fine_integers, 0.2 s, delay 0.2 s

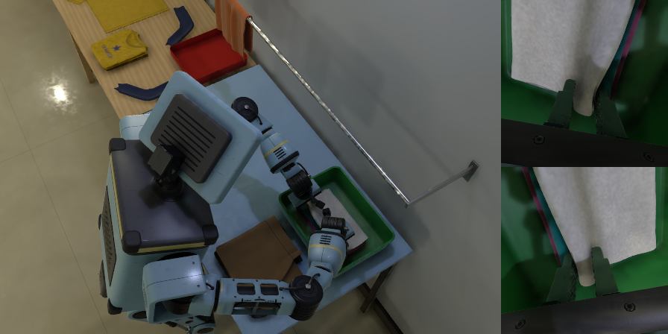R 605 -91 76, 29 8 -95, 92 26 30, 19. L 551 100 73, 29 7 -95, -92 -25 -30, 24. Base. Camera 108 -732 1730, 14 53 -84, 97 -26 -1
60491,-9077,7607,17706,23351,3592,1920,55126,9988,7327,-22989,17541,-2740,2414,0,0,0

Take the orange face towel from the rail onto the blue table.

60238,-9025,8219,17955,23663,3032,2571,54912,9926,7905,-23310,17856,-2271,2643,-4,24,1
